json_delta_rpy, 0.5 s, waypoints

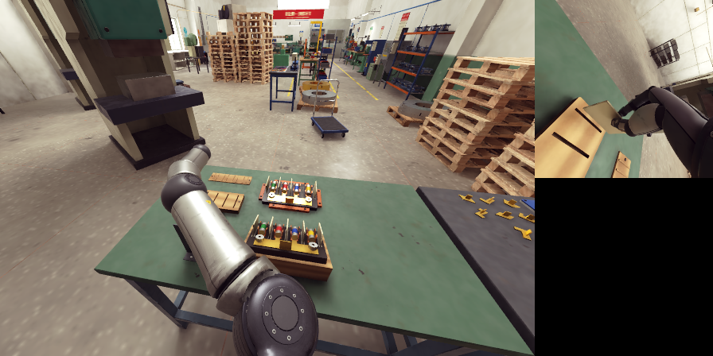R 503 -624 957, 4 -18 -98, 100 -8 5, 0, tips 13 32 104, 14 44 105, 6 37 54, -9 35 47. Base. Head -80 38. Camera 66 -88 1456, 14 -78 -62, -98 -17 0

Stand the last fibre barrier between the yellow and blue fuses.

{"arm": {"position": {"x": 1.3, "y": 0.0, "z": -0.3}, "thumb": {"thumb_x": 1.0, "thumb_y": 7.9, "thumb_z": -2.3}, "index": {"index_x": 1.4, "index_y": -7.7, "index_z": -2.7}, "middle": {"middle_x": 0.0, "middle_y": 0.1, "middle_z": 0.0}, "ring": {"ring_x": 0.0, "ring_y": 0.1, "ring_z": -0.1}}, "base": {"forward": -35.8, "left": -8.6, "turn_left": 0.0}}
